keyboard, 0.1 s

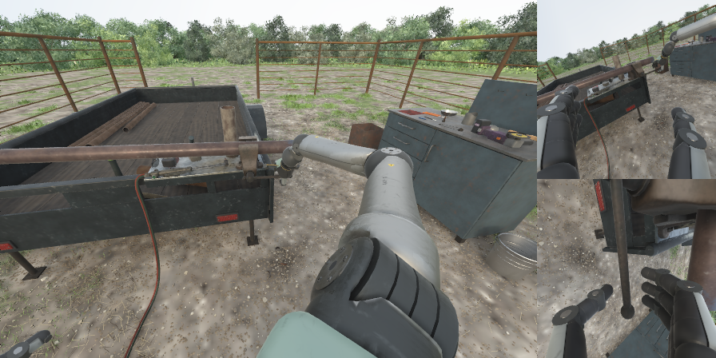R 60 508 837, -12 74 66, -8 -67 74, 40, tips 0 -29 144, 23 29 146, 0 29 146, -23 29 146. L -397 323 136, 23 7 97, 91 34 -24, 126, tips 0 76 145, 23 -74 147, 0 -74 147, -23 -74 147. Camera 1479, 0 54 84, 100 0 0

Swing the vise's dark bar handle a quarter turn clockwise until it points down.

R> f1 w1 x3 thumb 0 6 -2 index 0 -3 -1 middle 0 -3 -1 ring 0 -3 -1
